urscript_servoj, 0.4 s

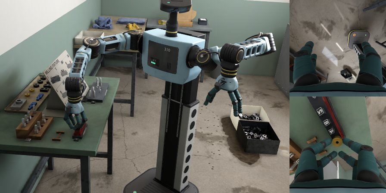R joints 90 22 -111 62 -80 71 117, 580 -153 73, 0 0 -100, -20 98 0, 25, tips 18 -22 130, 19 19 131, -19 9 127, -19 -9 128. L joints 33 121 -25 111 -62 91 -84, 329 473 318, 0 0 -100, 0 -100 0, 112, tips 19 66 131, 19 -66 131, -19 -66 131, -19 66 131. Torso joints 759. Base. Camera 1428 949 867, -71 -57 -41, -64 76 5
servoj([1.5645, 0.3826, -1.9298, 1.0842, -1.4010, 1.2475, 2.0424]) # right
rq_move(197) # right
set_thumb([0.018, -0.022, 0.130]) # right
set_index([0.019, 0.019, 0.131]) # right
set_middle([-0.019, 0.009, 0.127]) # right
set_ring([-0.019, -0.009, 0.128]) # right
servoj([0.5727, 2.1051, -0.4378, 1.9323, -1.0864, 1.5912, -1.4682]) # left
rq_move(0) # left
set_thumb([0.019, 0.066, 0.131]) # left
set_index([0.019, -0.066, 0.131]) # left
set_middle([-0.019, -0.066, 0.131]) # left
set_ring([-0.019, 0.066, 0.131]) # left
set_torso([0.759])
set_base([0.000, 0.000, 0.0000])

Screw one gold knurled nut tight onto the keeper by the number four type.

servoj([1.5644, 0.3963, -1.9141, 1.1704, -1.4447, 1.2477, 1.0179]) # right
rq_move(214) # right
set_thumb([0.018, -0.019, 0.131]) # right
set_index([0.019, 0.015, 0.132]) # right
set_middle([-0.019, 0.015, 0.131]) # right
set_ring([-0.019, -0.015, 0.132]) # right
servoj([0.5730, 2.1051, -0.4387, 1.9339, -1.0868, 1.5901, -1.4673]) # left
